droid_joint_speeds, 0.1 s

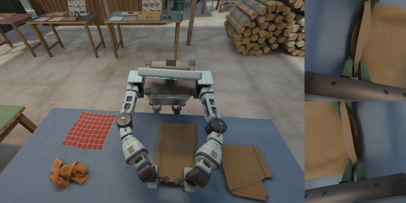R joints 120 9 -93 45 -72 80 -56, 657 -57 819, -9 30 -95, 100 1 -9, 7. L joints 114 9 -78 43 94 -88 -58, 659 73 817, -11 -28 -95, -99 3 11, 14. Torso joints 324. Base. Camera 892 -48 1736, -69 -7 -72, -6 100 -4

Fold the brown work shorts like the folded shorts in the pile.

[0.01, 0.03, 0.00, 0.06, 0.00, -0.01, 0.03, 0.94, -0.03, 0.13, 0.02, 0.21, -0.01, 0.07, 0.07, 0.94, 0.000, 0.000, 0.000, 0.00]
